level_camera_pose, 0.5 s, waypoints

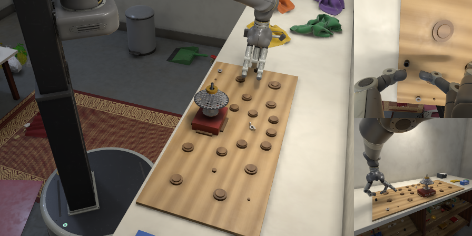R 332 861 1410, -1 100 -1, -29 -1 -96, 26, tips 0 -26 158, 30 125 157, 0 24 160, -30 124 157. Base. Camera 924, 0 64 77, 100 1 0
R583715602499600499471499404026t500500500i500500500m500500500r500500500 B500500500

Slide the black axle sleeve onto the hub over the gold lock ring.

R585721605500600500479500402026
